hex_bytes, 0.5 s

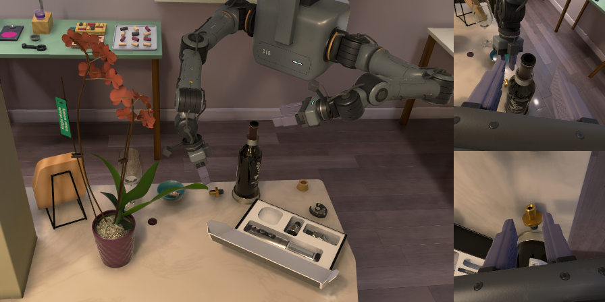R 1 1070 1254, 33 94 -11, -21 19 96, 34. L 218 794 1233, -83 44 33, 37 0 93, 60. Base. Camera 1150, 4 60 80, 100 -7 0

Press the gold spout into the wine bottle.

81280CA4F80481D816A3A8008008008008008005D1800800800
